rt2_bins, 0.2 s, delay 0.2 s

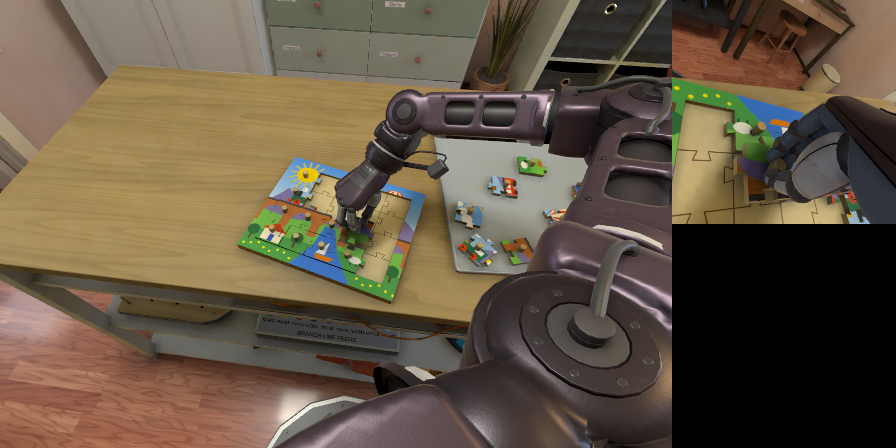R 364 -265 52, -5 4 -100, 0 100 4, 5, tips 13 30 104, 20 47 106, 5 48 104, -8 34 50, -18 34 46. Base. Head -34 55. Camera 110 -44 530, 47 -32 -82, -57 -82 0

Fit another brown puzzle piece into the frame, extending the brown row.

0 129 128 124 128 128 128 255 128 128 128 128 128 128 128 128 128 128 128 128 128 128 128 128 128 128 128 128
